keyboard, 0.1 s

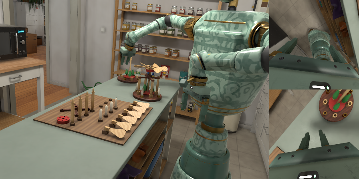R -44 324 1638, -19 94 27, 81 -1 59, 32. L 271 344 846, 1 100 0, -39 0 92, 110. Base. Camera 504, 3 30 95, 100 -10 0

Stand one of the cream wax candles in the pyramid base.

R> a5 r3 s23 q3
